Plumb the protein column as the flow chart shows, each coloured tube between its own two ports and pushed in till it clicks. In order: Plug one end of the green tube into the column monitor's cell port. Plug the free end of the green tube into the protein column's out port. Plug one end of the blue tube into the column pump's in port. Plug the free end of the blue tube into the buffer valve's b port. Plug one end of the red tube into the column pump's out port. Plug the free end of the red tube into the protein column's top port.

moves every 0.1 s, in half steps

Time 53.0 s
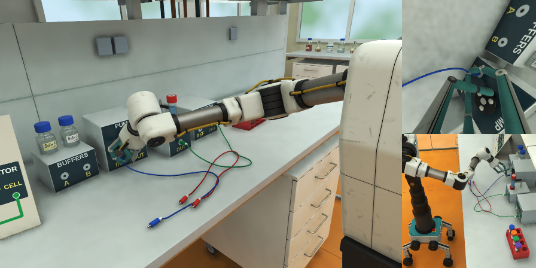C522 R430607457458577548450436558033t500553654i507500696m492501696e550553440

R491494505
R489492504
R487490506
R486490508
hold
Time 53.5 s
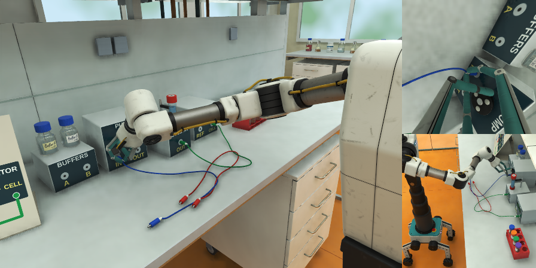C522 R428606458458577548449436558034t500553654i506496695m491496695e548553439

R493494505
hold
hold
R491494505
R488494508
R486492512e490488498
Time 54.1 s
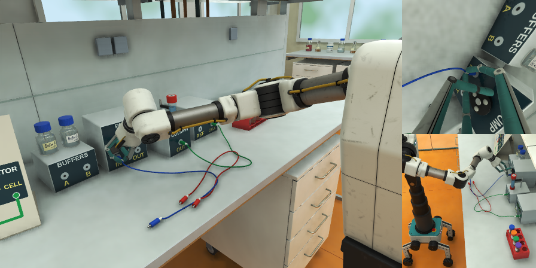C522 R427606458458577548449436558036t500553654i506493694m491494695e547552438

R485492514i490506498m513505497
R485492516m512507498
R485492516i491508499
R487492514
R488492512
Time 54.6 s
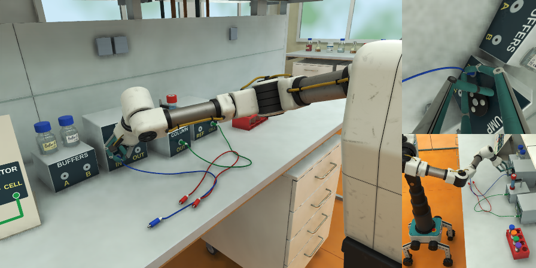C522 R425605460459578548449437558040t500553654i506490692m491490693e546551438

hold
hold
R498496502
R505500495
R512504488i493509500m509507499
R515506484i492506499m510504498
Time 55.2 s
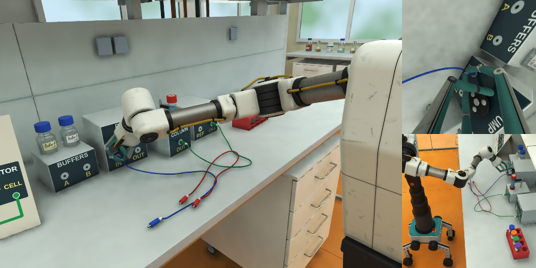C522 R426606459458577548449436558035t500554654i506495694m491495695e547551438

R512504488i490502497m510500497
R508502491i489497496m510495496
hold
hold
Ri506504498m494504498
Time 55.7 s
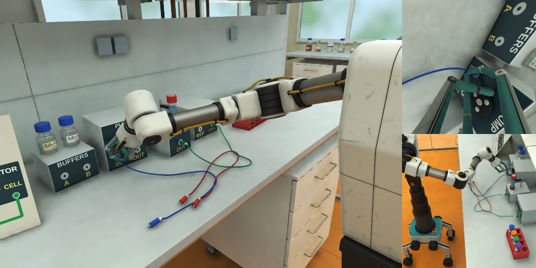C522 R427606458458577549450436558033t500554654i506499695m491498696e548552439

Rm495505498
Ri506504498m495505498
Ri510507502m490508502
Ri506506504m495507504
Ri501504503m500504503
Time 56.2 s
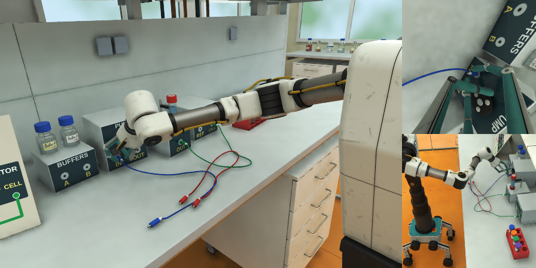C522 R428607458458577548450436558049t500554654i517507695m481507696e548553439

Ri499502503m502502503
Ri500501502m501501502
Ri501501502
Rm500501501
R501498496
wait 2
R513478484500498500500
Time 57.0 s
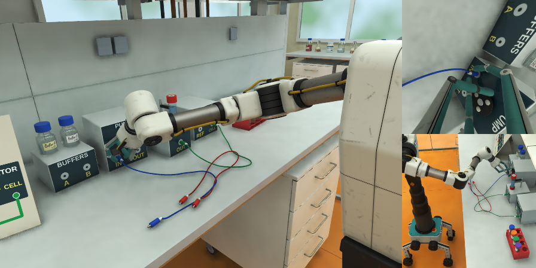C522 R428607457458577548450436558049t500554654i517510699m483510699e548553439

R525460472500492500500
R535448463500480500500e543480536
R539452460500468500500e557478544
R541460460500460500500
R544468459500456500500
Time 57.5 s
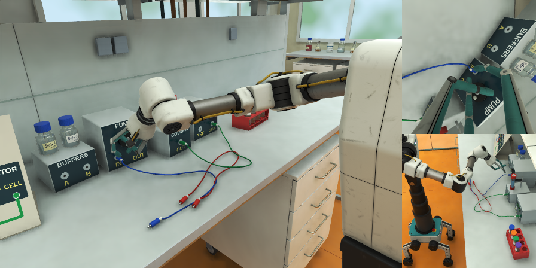C522 R435598450449576539440436547049t500554654i517510699m483510699e558550446

R542476457500454500500
R543482453500452500500
R543490453500454500500
R545498453498454500500
R545504453498454500500e567488526
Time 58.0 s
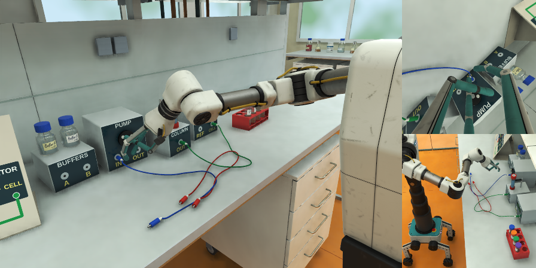C522 R444595439438576520428435524049t500554654i517510699m483510699e573548453

R543506453498454500500e565484523
R543508453500454500500
R541508452500454500500
R540508454500454500500
R540508454500454500500
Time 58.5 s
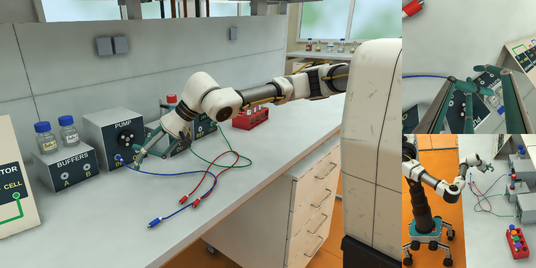C522 R453597428435576498424435498049t500554654i517510699m483510699e585545457

R540508454498454500500
R541508452498454500500
R538508454498454500500
R539510452500452500500
R538508454500454500500e521470510
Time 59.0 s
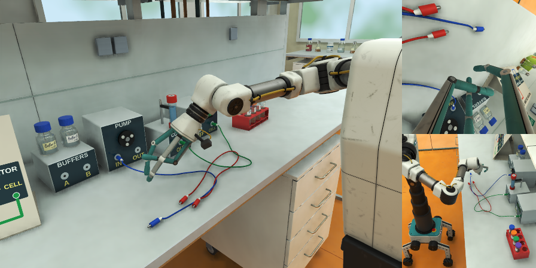C522 R462599417439576476429435472049t500554654i517510699m483510699e593541460

R536508454500454500500e513470508
R536510454500454500500e507476505
R535510451500452500500e501480504
R533514449500452500500
R529514448500454500500
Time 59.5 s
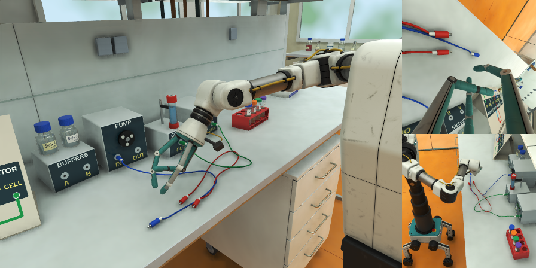C522 R470602405451575457444434450049t500554654i517510699m483510699e594536461

R520520445500456500500
R508526444500460500500
R492528450500472500500
R482526464
R482520477500494500500
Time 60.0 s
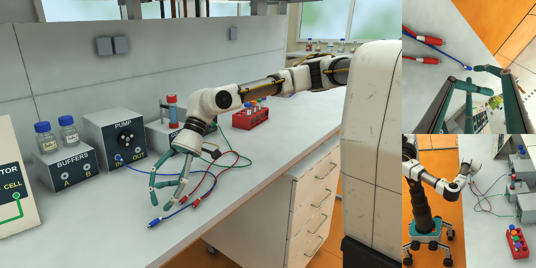C522 R471608395461575447456434439049t500554654i517510699m483510699e587539459

R486514485
hold
hold
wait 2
R500514500500502498500
R500530502500504498500
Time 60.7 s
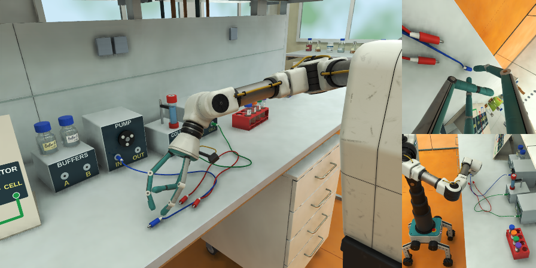C522 R469610394462575447456434439049t500554654i517510699m483510699e584541458

R500540500
R500536498500504500500e505514497
R500522498
R500510498
hold
